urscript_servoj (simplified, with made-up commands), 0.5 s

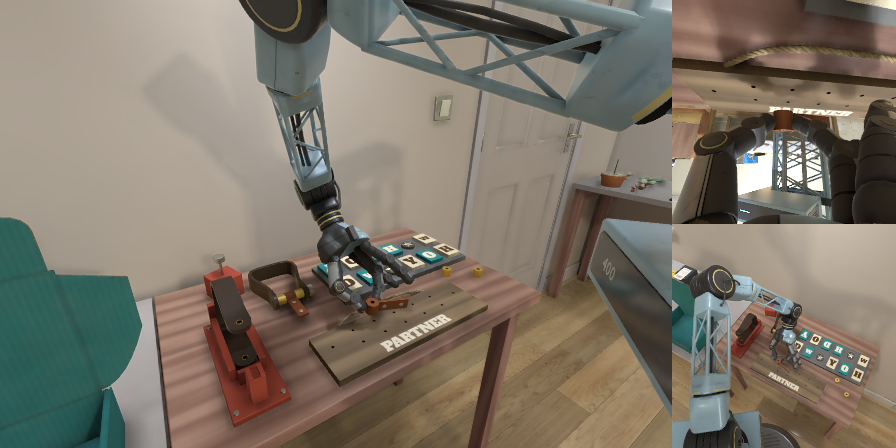R joints 0 66 -38 97 34 76 66, 505 -220 77, -58 33 -74, -52 -86 3, 20, tips 0 -23 176, 30 110 169, 0 20 178, -30 102 172. Torso joints 572. Camera 335 353 497, 36 -85 -38, -92 -38 -2
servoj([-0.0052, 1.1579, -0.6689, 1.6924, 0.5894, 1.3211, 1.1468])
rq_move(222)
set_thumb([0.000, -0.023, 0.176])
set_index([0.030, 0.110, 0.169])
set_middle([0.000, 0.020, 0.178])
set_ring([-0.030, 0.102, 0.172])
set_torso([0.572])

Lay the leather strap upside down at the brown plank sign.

servoj([0.0170, 1.2283, -0.6463, 1.6226, 0.5848, 1.3601, 1.1717])
rq_move(248)
set_thumb([0.000, -0.019, 0.174])
set_index([0.030, 0.114, 0.166])
set_middle([0.000, 0.014, 0.176])
set_ring([-0.030, 0.107, 0.170])
